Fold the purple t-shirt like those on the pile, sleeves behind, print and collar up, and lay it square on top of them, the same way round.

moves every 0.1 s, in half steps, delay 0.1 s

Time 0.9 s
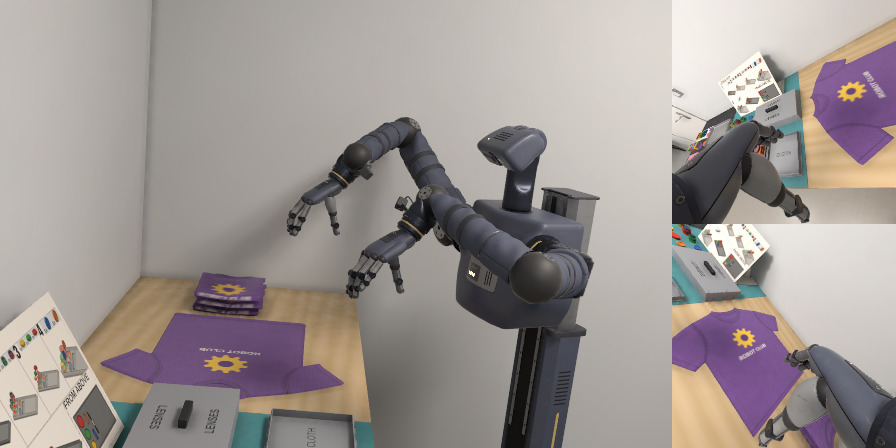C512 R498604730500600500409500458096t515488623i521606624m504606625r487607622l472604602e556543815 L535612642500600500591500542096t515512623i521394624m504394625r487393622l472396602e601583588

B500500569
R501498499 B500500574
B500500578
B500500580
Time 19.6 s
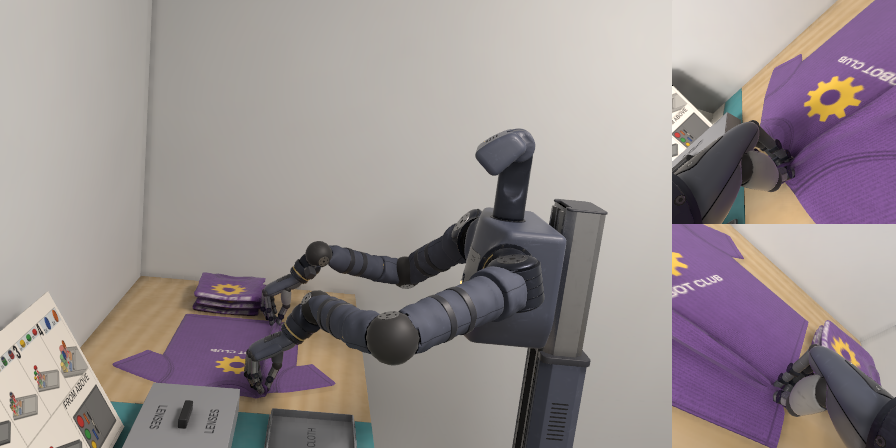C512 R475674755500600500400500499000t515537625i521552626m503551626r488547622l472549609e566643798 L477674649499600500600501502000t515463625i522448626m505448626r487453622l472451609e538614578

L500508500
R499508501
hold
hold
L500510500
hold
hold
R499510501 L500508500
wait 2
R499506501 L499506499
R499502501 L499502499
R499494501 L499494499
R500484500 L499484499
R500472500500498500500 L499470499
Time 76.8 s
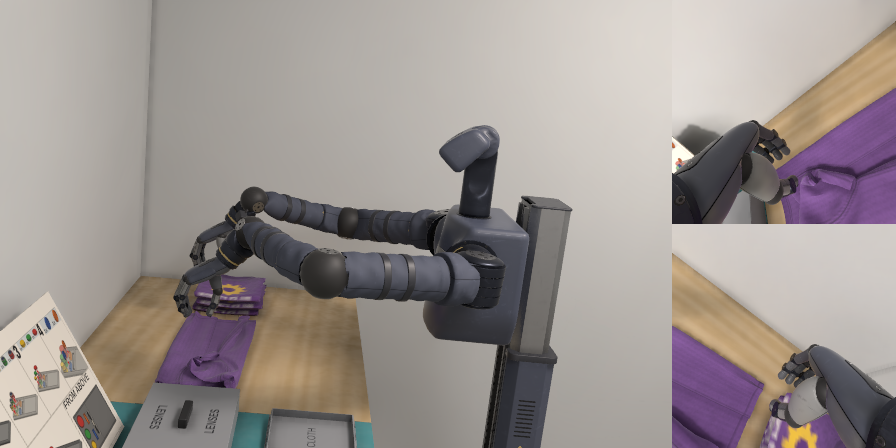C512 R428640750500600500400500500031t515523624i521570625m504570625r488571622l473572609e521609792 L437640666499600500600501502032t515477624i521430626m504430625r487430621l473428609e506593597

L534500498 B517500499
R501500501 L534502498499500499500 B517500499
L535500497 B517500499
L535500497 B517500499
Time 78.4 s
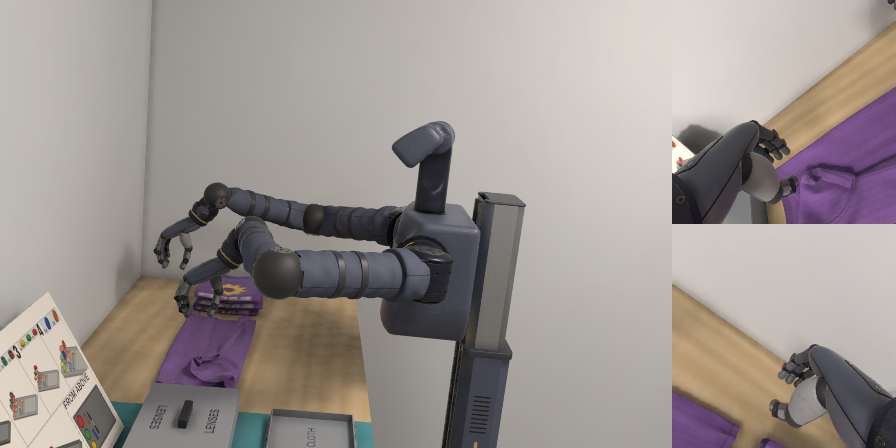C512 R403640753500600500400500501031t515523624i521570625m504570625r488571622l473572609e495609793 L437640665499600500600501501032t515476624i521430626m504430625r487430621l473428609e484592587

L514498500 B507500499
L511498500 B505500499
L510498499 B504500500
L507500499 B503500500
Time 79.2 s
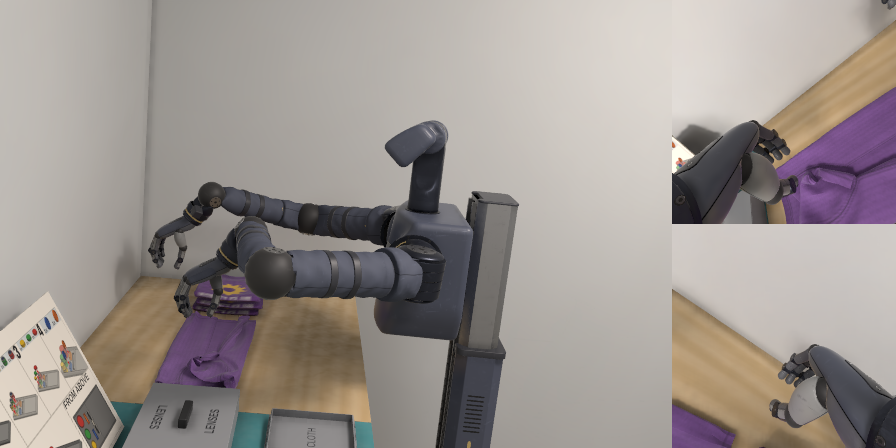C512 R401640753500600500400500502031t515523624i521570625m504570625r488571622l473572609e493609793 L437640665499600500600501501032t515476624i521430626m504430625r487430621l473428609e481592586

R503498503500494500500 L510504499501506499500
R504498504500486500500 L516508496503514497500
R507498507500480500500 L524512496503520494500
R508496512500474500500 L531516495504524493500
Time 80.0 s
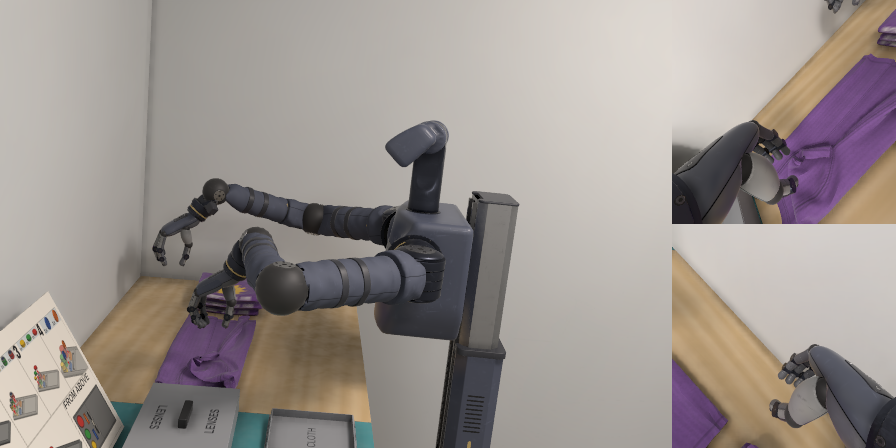C512 R404639757500600500404500471031t515523624i521570625m504570625r488571622l473572609e496610797 L448646664508600503596493473032t515477624i521430626m504430625r487430621l473428609e487596577

R511496514500464500500 L528528498502528490500
R511496514500466500500 L523530498503524492500
R511496514499466499500 L520530498502522493500
R511498514499468499500 L516530499500518494500e506508494
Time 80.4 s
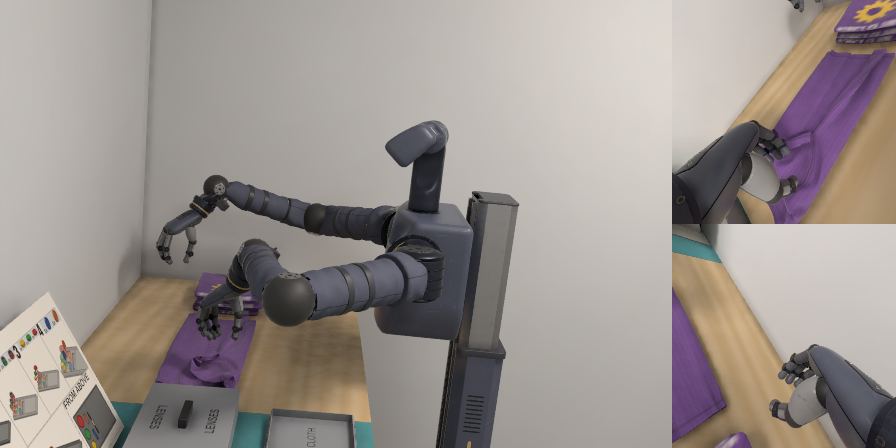C512 R406638760500600500417500445031t515523624i521570625m504570625r488571622l473572609e498610799 L454653663515599501587487452032t515477624i521430626m504430625r487430621l473428609e491600573

R512498513500468500500 L511530500500514494500e503508497
R512498513500470500500 L508530500502510496500e503508497
R511498512500472500500 L506532500500508497500
R511498512500472500500 L499530501
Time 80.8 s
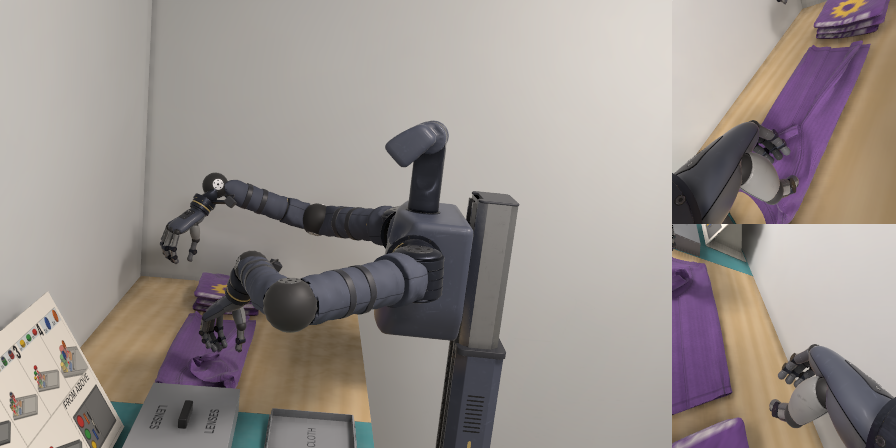C512 R409638763500600500429500429031t515523624i521570625m504570625r488571622l473572609e498610799 L456659663518598500583485446032t515476624i521430626m504430625r487430621l473428609e491601572

R511500512500474500500 L496532504
R510500510500476500500 L490530507
R508500509500480500500 L487528510
R507500507501484499500 L487522510
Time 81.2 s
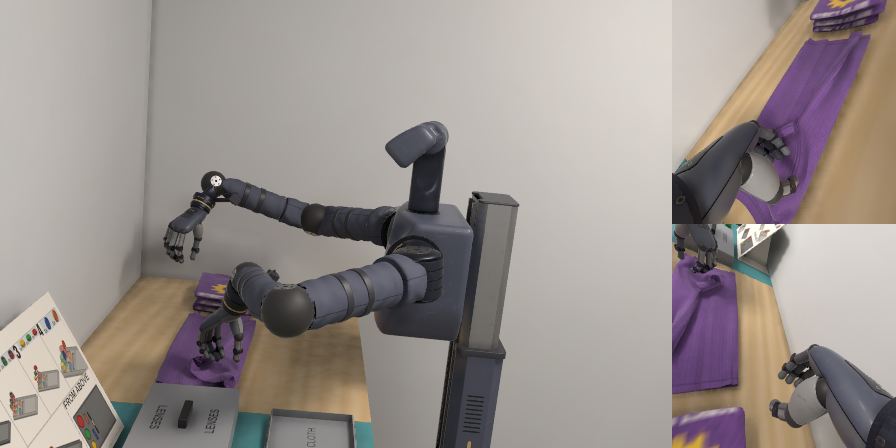C512 R411638765499600500444499417031t515523624i521570625m504570625r488571622l473572609e497610798 L455666664519598500582484445032t515476624i521430626m504430625r487430621l473428609e490605574

R504500504501488499500e497490497 L488518508
R503500503500492500500 L491512505
R503498503500494500500 L494508503
hold
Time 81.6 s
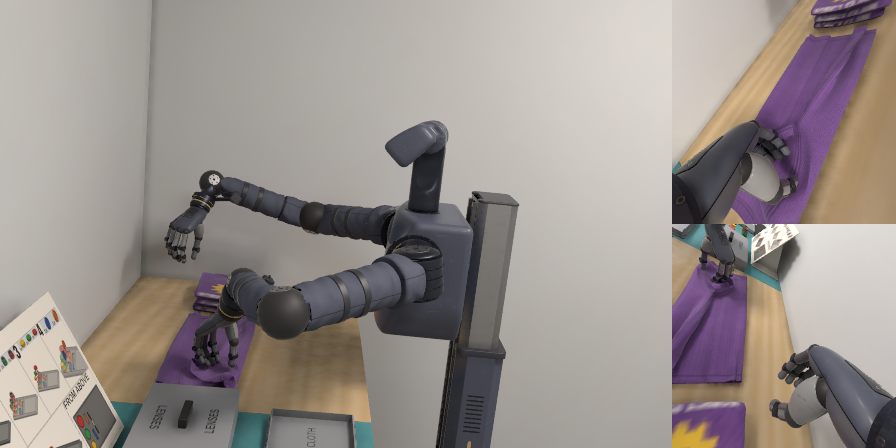C512 R412638766500600500451500413031t515523624i521570625m504570625r488571622l473572609e496609797 L452669666519598500582484445032t515476624i521430626m504430625r487430621l473428609e489607576

hold
hold
R500500500
hold
R499502499 L499498499
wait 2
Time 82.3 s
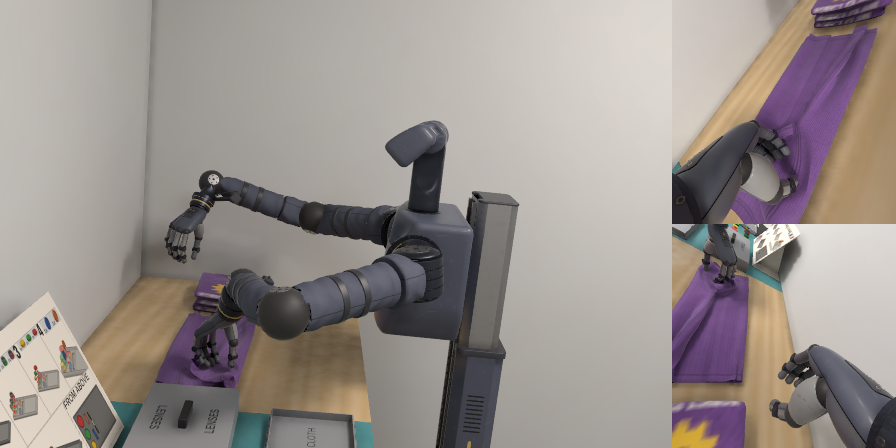C512 R411638766500600500452500412031t515523624i521570625m504570625r488571622l473572609e496609797 L452669666519598500582484445032t515476624i521430626m504430625r487430621l473428609e489607576

hold
L499500501
L494502503
L490502507
L486502511
L480500514
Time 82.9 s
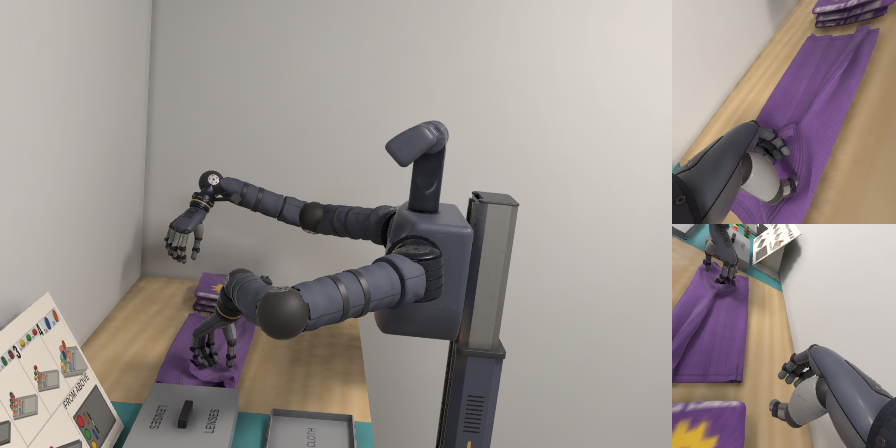C512 R411638766500600500452500412031t515523624i521570625m504570625r488571622l473572609e496609797 L450670667519598500582484445032t515476624i521430626m504430625r487430621l473428609e487607578

L476500515
L477502516
L477502516
L477500516
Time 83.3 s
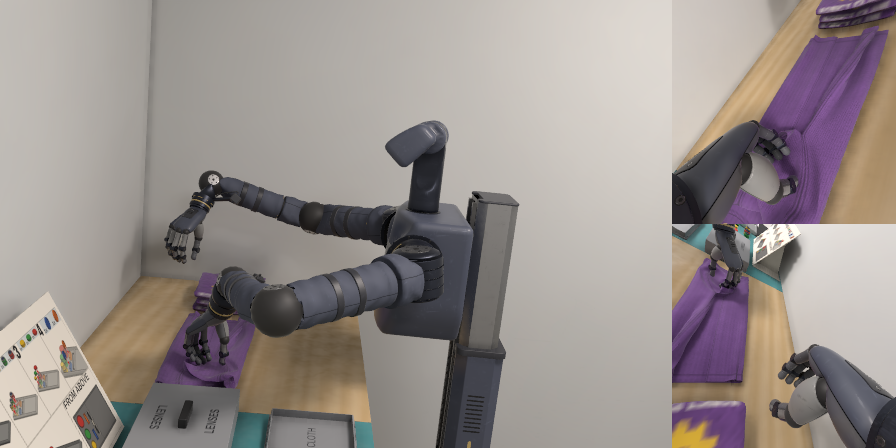C512 R411638766500600500452500412031t515523624i521570625m504570625r488571622l473572609e496609797 L446670670519598500582484445032t515477624i521430626m504430625r487430621l473428609e484608582

L477500516
L477500516
L477500514
L478500512
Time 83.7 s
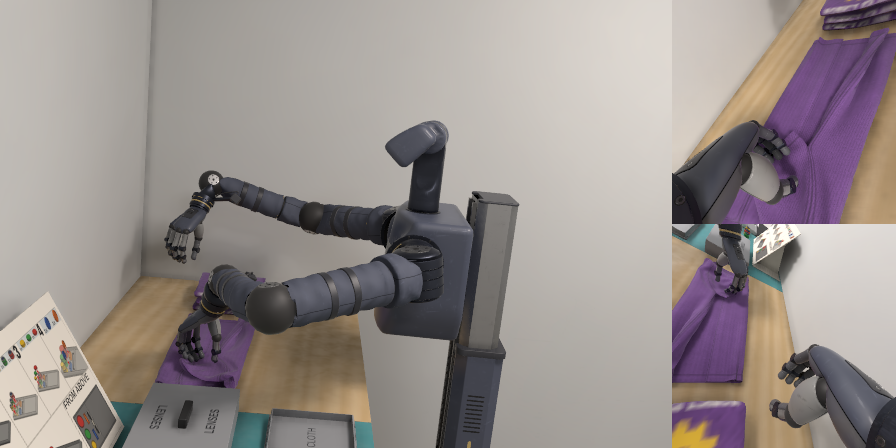C512 R411638766500600500452500412031t515523624i521570625m504570625r488571622l473572609e496609797 L441670673519598500582484445032t515476624i521430626m504430625r487430621l473428609e482608585

L480500514
L480498514
L478494515
L480486514
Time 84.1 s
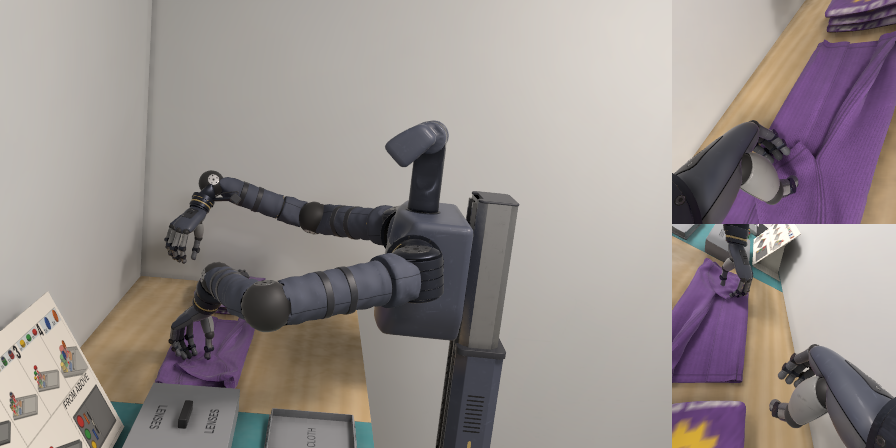C512 R411638766500600500452500412031t515523624i521570625m504570625r488571622l473572609e496609797 L437670676519598500582484445032t515476624i521430626m504430625r487430621l473428609e480608589

L481480512e490482515
L488476508e493482510
L498472507
L504470504
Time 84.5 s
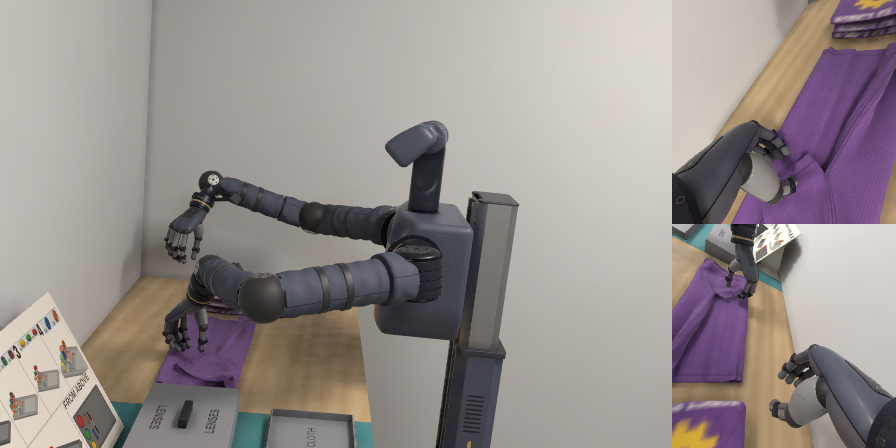C512 R411638766500600500452500412031t515523624i521570625m504570625r488571622l473572609e496609797 L433666679519598500582484445032t515476624i521430626m504430625r487430621l473428609e478605593

L507468504
L510472504
L513478505
L514486506500504500500
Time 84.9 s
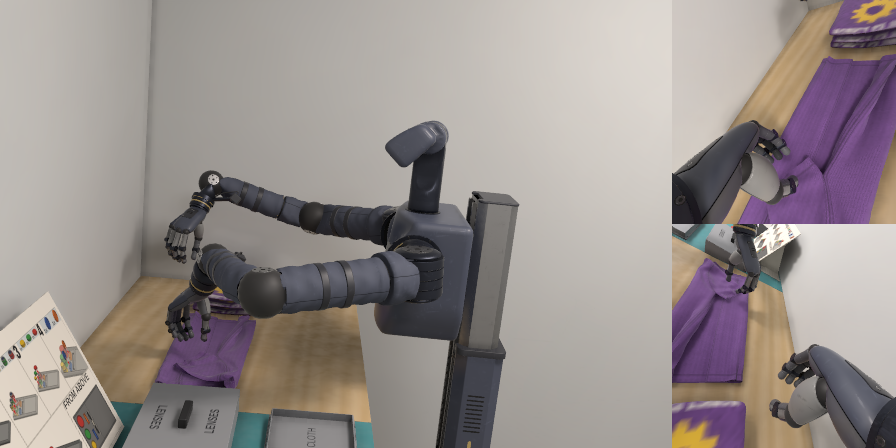C512 R411638766500600500452500412031t515523624i521570625m504570625r488571622l473572609e496609797 L434660680519598500582485445032t515476624i521430626m504430625r487430621l473428609e478603592

L517492509500510500500
L521496510501518501500
L524498510501524501500
L525498509501526501500
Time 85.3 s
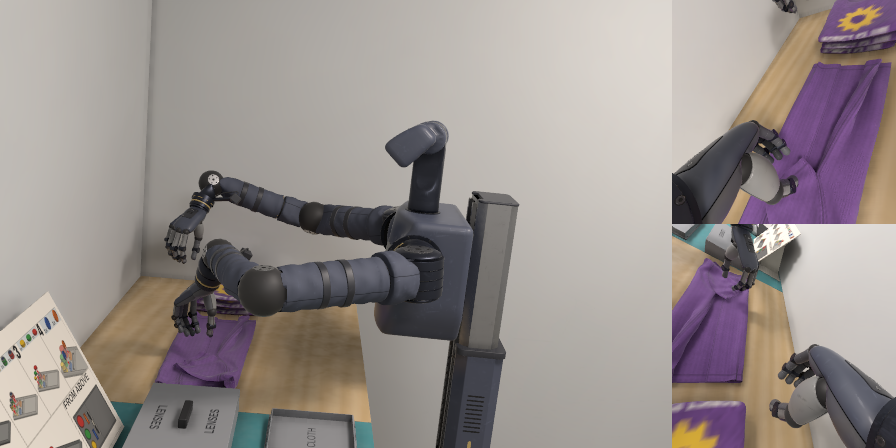C512 R411638766500600500452500412031t515523624i521570625m504570625r488571622l473572609e496609797 L438658682518598499578485439032t515476624i521430626m504430625r487430621l473428609e478602592

L522498509501522501500
L515500507500516500500
L508500503500510500500
L504500502501506499500
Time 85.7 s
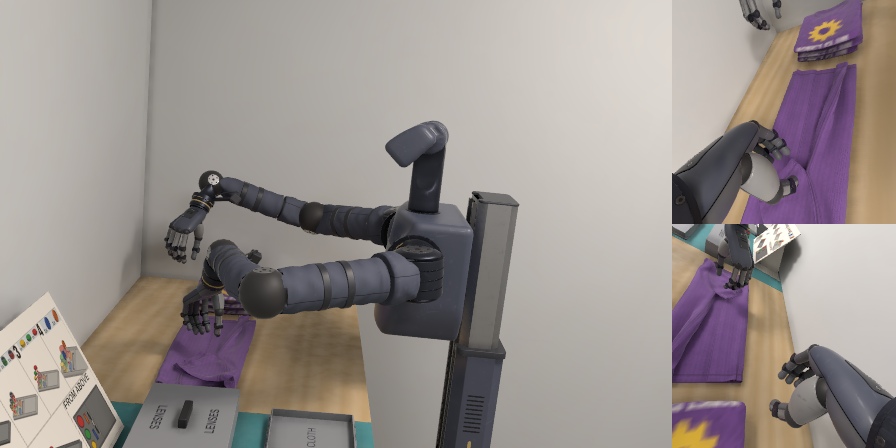C512 R412638766500600500452500412031t515523624i521570625m504570625r488571622l473572609e496609797 L442658683517599497567486427032t515476624i521430626m504430625r487430621l473428609e478603592

hold
L500500500500500500500
hold
hold
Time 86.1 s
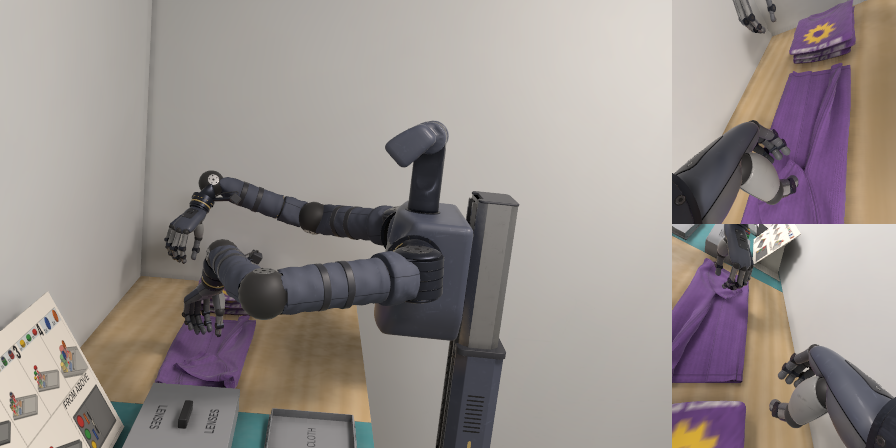C512 R411638766500600500452500412031t515523624i521570625m504570625r488571622l473572609e496609797 L443658684517598497565486425032t515476624i521430626m504430625r487430621l473428609e478603591

L506502500500502500500
L510504499
L517510500500506500500
L524514502500508500500e503500494
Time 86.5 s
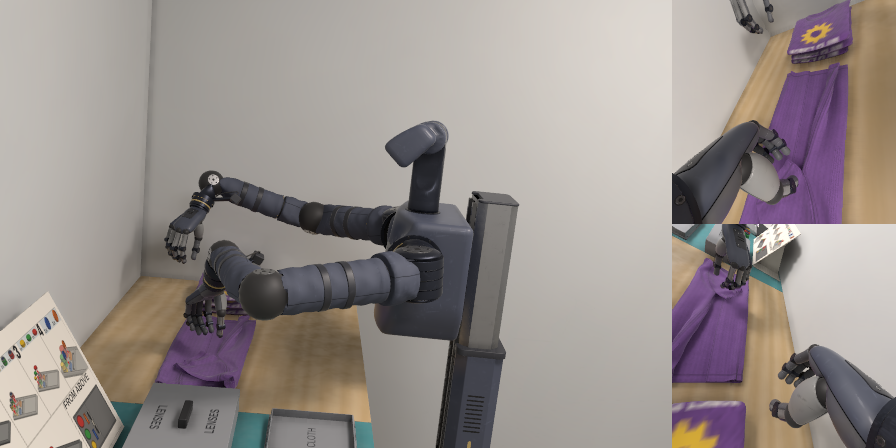C512 R411638766500600500452500412031t515523624i521570625m504570625r488571622l473572609e496609797 L444658684517599496564486425032t515476624i521430626m504430625r487430621l473428609e478604591

L527518502500508500500
L527520502500508500500
L523526503499506499500
L514528506500504500500
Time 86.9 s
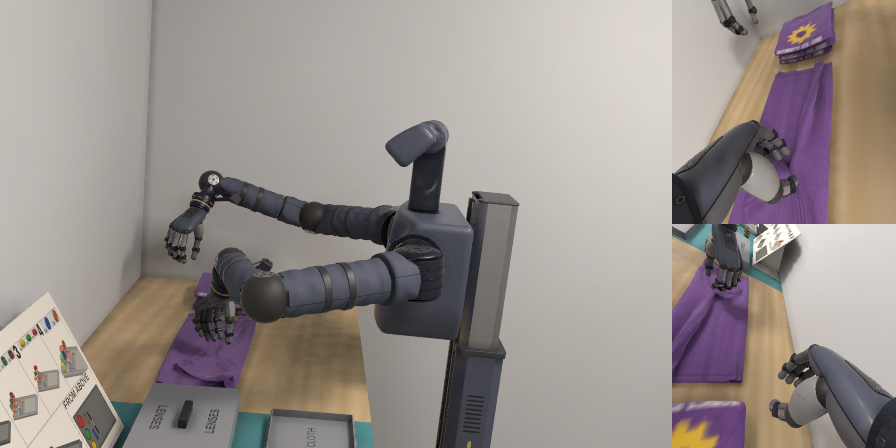C512 R412638766500600500452500412031t515523624i521570625m504570625r488571622l473572609e496609797 L450663684517598495559486421032t515477624i521430626m504430625r487430621l473428609e479605590

L510530516
L507532521
L504524527
L502514528
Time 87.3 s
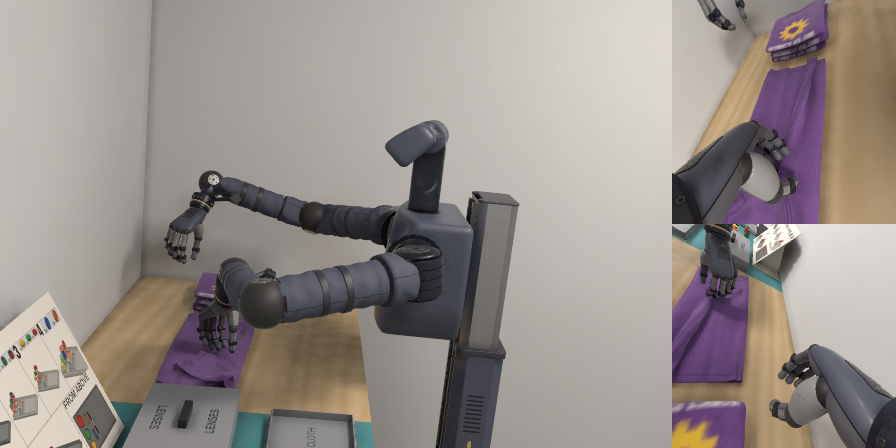C512 R411638766500600500452500412031t515523624i521570625m504570625r488571622l473572609e496609797 L451669687517598495558486420032t515476624i521430626m504430625r487430621l473428609e478608592

L499506531
L501502535
L501500538
L499500540
